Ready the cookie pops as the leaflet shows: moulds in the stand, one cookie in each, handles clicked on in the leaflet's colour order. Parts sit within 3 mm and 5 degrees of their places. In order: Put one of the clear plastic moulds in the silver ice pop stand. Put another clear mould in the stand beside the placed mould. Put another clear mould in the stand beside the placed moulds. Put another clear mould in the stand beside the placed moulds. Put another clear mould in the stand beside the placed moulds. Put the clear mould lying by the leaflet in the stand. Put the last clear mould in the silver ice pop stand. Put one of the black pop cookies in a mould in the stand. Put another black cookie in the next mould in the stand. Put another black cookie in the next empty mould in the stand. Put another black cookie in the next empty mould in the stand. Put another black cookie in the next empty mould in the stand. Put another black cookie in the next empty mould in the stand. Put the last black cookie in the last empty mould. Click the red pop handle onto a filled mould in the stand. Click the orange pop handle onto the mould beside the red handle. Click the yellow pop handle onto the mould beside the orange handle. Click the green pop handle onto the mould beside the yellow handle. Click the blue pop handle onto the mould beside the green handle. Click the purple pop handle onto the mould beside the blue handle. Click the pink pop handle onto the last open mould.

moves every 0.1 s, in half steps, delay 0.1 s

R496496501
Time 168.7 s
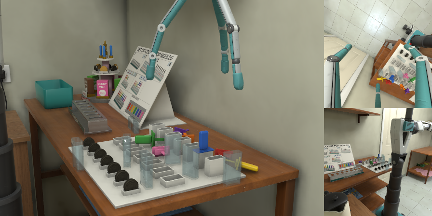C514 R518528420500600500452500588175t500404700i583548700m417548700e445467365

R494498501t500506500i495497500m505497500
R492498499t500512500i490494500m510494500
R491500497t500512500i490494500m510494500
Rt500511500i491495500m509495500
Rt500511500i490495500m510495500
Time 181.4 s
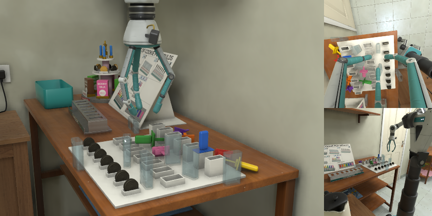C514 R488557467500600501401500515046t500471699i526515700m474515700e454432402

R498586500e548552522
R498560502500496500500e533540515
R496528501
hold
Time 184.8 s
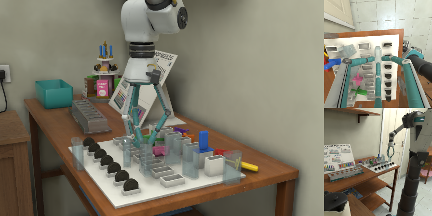C514 R487574469499600500400499509016t500483699i515509700m493505697e463440407

R440418599500468500500e523486531
R430418613500466500500i491489496m501498499e538494542
R429422618500464500500e547502553
R427430618500462500500e558514565
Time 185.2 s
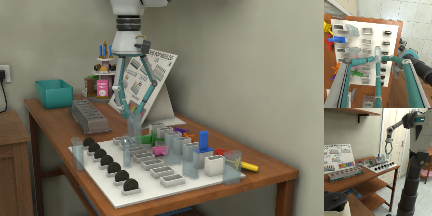C514 R477560484500600500400500492016t500483699i515509700m493505697e466437411

R425440620500460500500e568526580
R422456625500460502500e580542600
R418474629500460502500e586558625
R417488634500458500500e586572648
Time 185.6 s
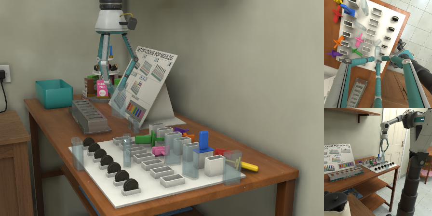C514 R464549505500600500405500469016t500483699i515509700m493505697e477440425

R415496636500456500500e576582664
R415498636500456500500e561588670
R413498634500458500500
R413498634502458500500
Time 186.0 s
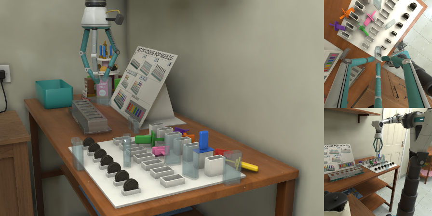C514 R450548528500600499416499445016t500483699i515509700m493505697e491454453

R413498634502458500500
R413498632502456500500m500499500
R413500632502456500500
R414508628502458500500e459556653
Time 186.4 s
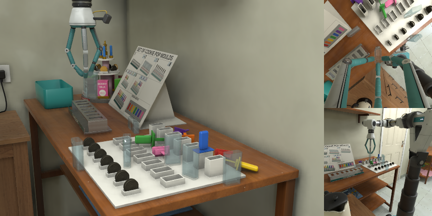C514 R435548552500600499433499426016t500483699i515508700m492505697e493471486

R418520625502458500500
R421536621502460500500t500510497i490489495m502498499
R423550619502460500500i489489495
R424560616502462500500t500511497i488488495m503497499
